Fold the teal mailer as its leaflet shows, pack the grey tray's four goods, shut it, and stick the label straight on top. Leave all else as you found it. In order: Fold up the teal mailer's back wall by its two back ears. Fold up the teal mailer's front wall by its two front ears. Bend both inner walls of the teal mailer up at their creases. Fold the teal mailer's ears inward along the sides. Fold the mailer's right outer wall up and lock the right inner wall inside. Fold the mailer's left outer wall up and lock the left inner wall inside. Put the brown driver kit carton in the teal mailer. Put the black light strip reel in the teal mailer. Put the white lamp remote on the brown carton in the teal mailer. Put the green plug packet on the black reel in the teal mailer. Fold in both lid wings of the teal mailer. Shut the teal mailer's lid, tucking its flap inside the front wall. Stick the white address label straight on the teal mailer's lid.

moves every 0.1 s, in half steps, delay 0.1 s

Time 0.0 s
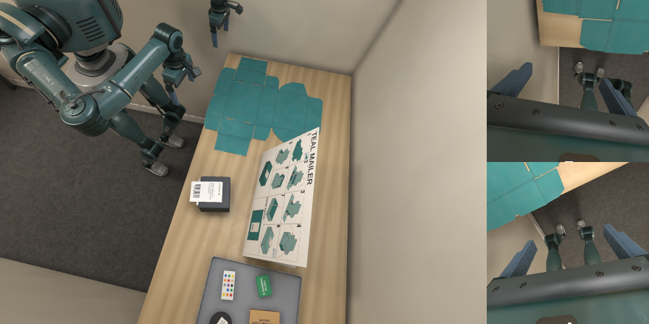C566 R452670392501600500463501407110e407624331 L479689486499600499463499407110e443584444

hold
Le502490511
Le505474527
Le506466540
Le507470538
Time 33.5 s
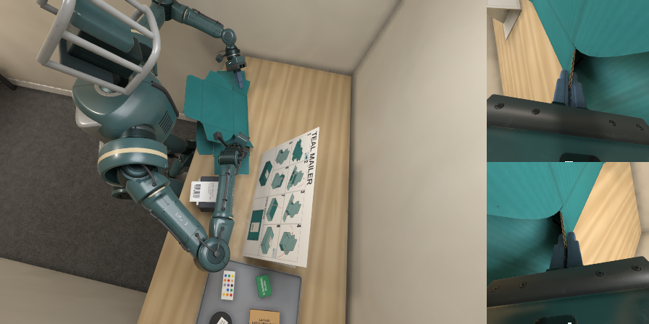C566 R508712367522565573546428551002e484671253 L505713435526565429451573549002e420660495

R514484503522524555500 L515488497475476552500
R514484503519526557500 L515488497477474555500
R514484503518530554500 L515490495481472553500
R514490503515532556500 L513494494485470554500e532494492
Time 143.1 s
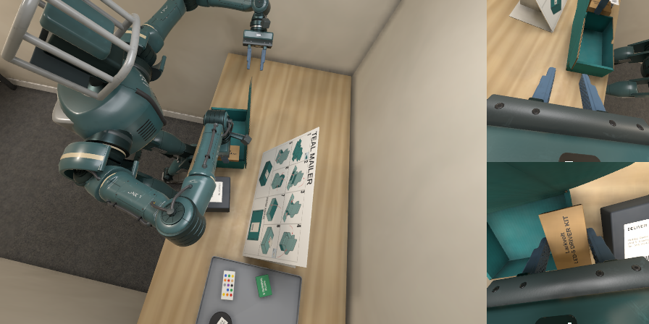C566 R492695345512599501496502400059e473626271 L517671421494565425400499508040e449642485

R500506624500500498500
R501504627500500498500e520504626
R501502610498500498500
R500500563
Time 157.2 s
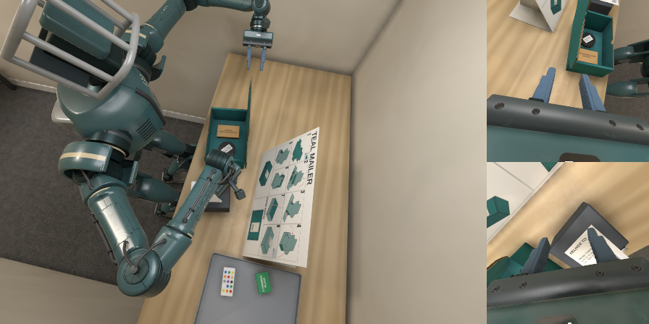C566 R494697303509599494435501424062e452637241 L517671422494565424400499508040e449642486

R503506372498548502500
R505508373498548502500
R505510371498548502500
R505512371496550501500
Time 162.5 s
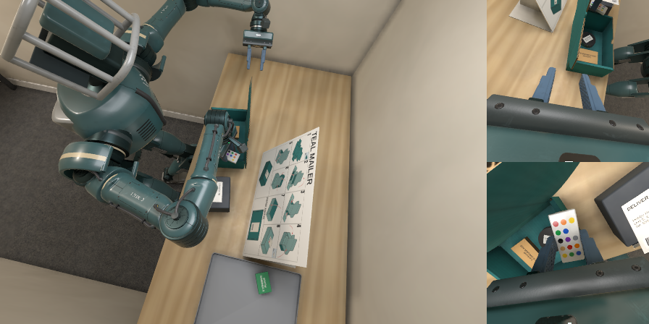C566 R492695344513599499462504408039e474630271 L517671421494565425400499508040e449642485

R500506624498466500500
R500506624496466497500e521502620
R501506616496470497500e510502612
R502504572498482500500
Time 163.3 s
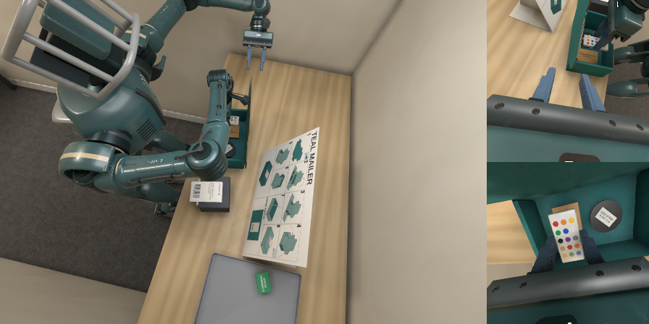C566 R492696380513599499496500400039e482632306 L517671421494565425400499508040e449642485

R502500498
R502506498
R500534498
R500566500
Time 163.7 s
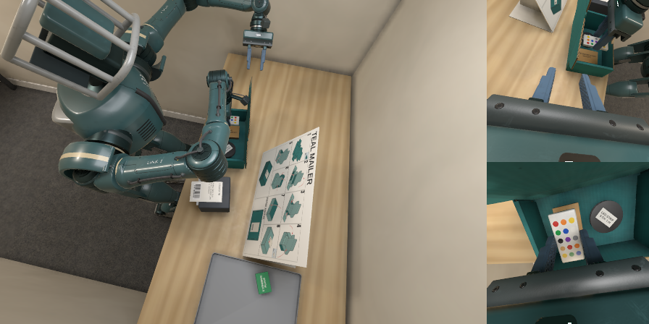C566 R492697380514599500496501400039e482632305 L517671422494565424400499508040e449642486

R500576500
R500570500
R500554500
R500538500500500500510e501512504
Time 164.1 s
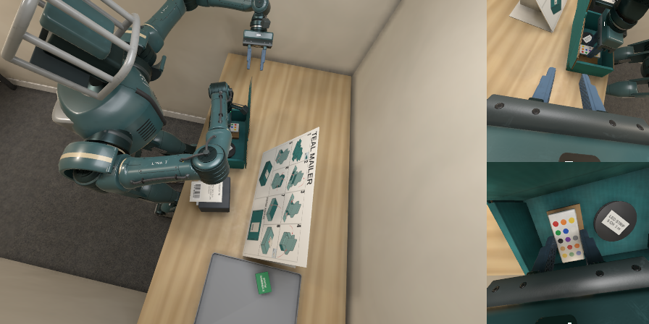C566 R492711380513599500496500400039e484640306 L517671422494565424400499508040e449642486

R500518500e500504508
R500504500
hold
hold
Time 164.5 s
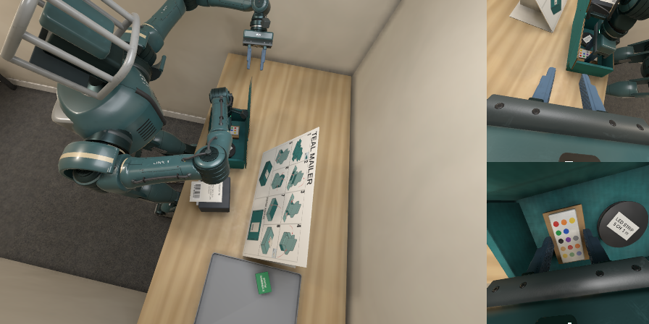C566 R492716380514599500496500400049e484642307 L517671422494565424400499508040e449642486

hold
R500452500
R501408496500498500517
R503406474504490501500
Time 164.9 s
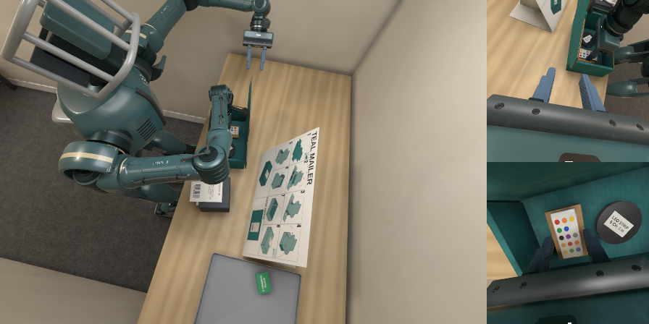C566 R492709380514599500496501400049e484641307 L517671422494565424400499508040e449642486

R504434448510482502500
R505462413514472503500e483488378
R506480389516464501500e470504351
R502488378516462499500e454518342
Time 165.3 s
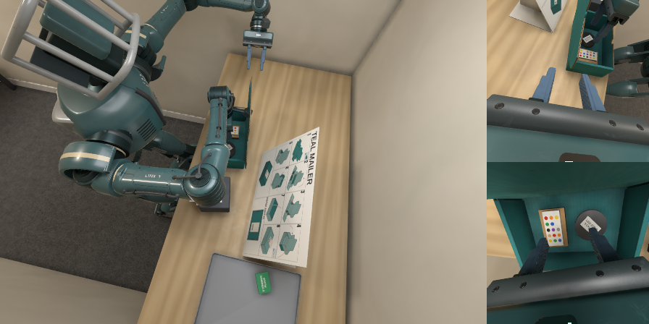C566 R493697366512599509512508401066e482634290 L517671422494565424400499508040e449642486

R500490378516462499500e437528345
R498490377516464499500e422530360
R498488377515466499500
R498486375513466496500
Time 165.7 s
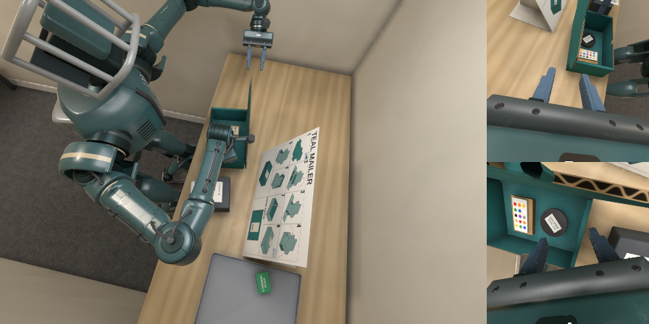C566 R493694340509596525538520410066e469639258 L517671422494565424400499508040e449642486

R498486375511466494500
R496488375509466494500
R496488375509466494500
R499486373509466494500e401512452
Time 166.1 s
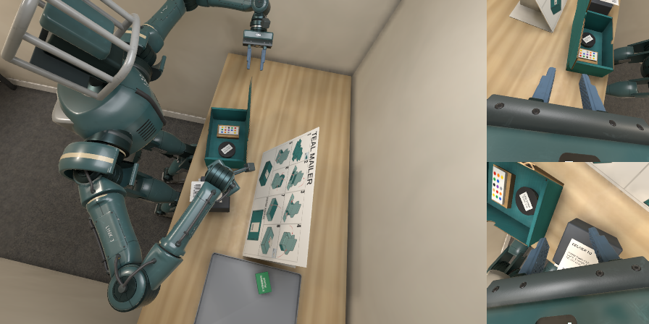C566 R492691313505594535560525424066e446646236 L517671422494565424400499508040e449642486

R501488374508464491500
R502490376506464491500
R504492376506466491500
R509494373504464489500
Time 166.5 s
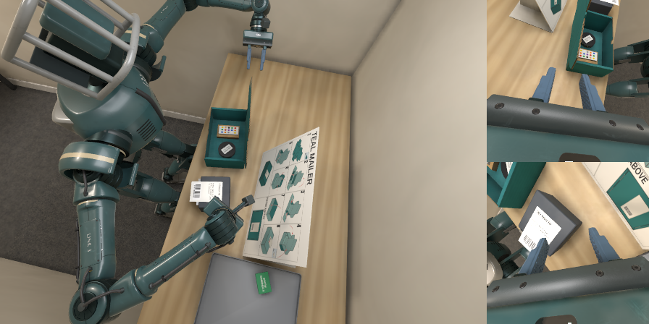C566 R492689286501591542579525444066e428649228 L517671422494565424400499508040e449642486

R513496372503462486500
R521502376501462486500
R530508378499460485500
R544516382495458485500e544492513
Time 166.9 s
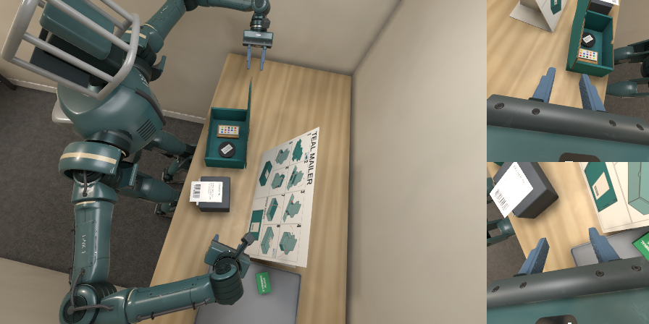C566 R496688259498590544593518468066e422650227 L517671422494565424400499508040e449642486

R559524389491456484500
R579536408487454483500
R592548428485456485500
R596552456482462488500
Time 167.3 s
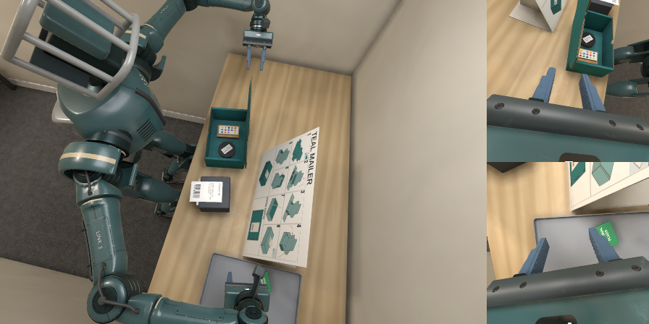C566 R509694237495592538600506499066e436650231 L517671421494565424400499508040e449642486

R596550478482468490500
R575540492485478491500
R539520498491490494500
hold
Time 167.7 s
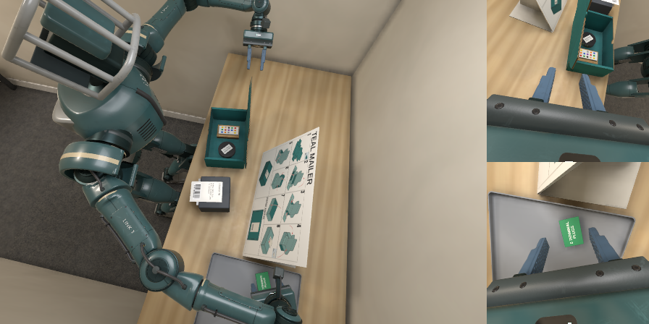C566 R525703232495596528598500518066e458652244 L517671422494565424400499508040e449642486

hold
hold
hold
hold
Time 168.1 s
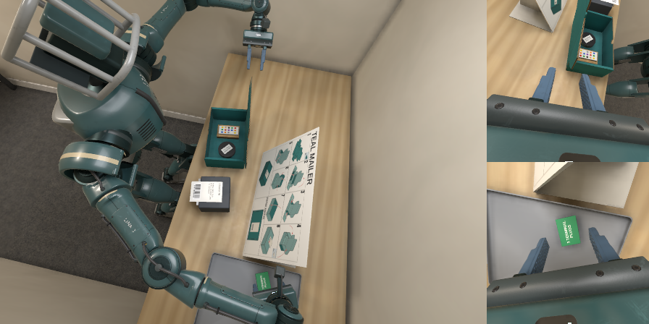C566 R526703232495596527598500519066e459652246 L517671422494565424400499508040e449642486

R502500502
hold
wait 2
R498528500
R498554500500502500500
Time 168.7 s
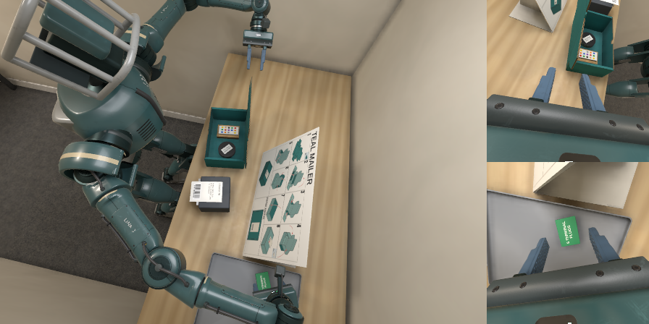C566 R526703233495596527598500519066e459652246 L517671422494565424400499508040e449642485

R498560498
R498550498
R498544500
R500538500
